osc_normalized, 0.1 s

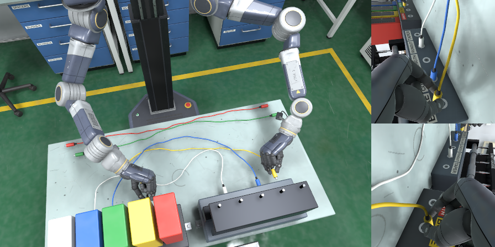R 665 -136 60, 77 0 -64, 0 100 0, 3, tips 16 33 124, 16 58 125, 7 44 65, -10 42 58, -21 41 52. L 668 316 60, 76 0 -65, 0 100 0, 2, tips 15 -35 124, 16 -59 125, 7 -45 65, -10 -42 58, -21 -41 53. Base. Camera 878 -53 943, -46 11 -88, 22 97 0

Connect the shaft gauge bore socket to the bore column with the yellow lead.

[0.007, 0.001, -0.027, 0.000, 0.000, 0.000, 0.99, 0.000, 0.000, 0.000, 0.000, 0.000, 0.000, 0.000, 0.006, -0.005, 0.000, 0.000, 0.000, 0.000, 0.000, 0.000, 0.012, -0.001, -0.030, 0.000, 0.000, 0.000, 1.00, 0.000, 0.000, 0.000, 0.000, 0.000, 0.000, 0.000, 0.000, 0.000, -0.003, -0.006, -0.009, -0.003, -0.006, -0.007, 0.000, 0.000, 0.000]
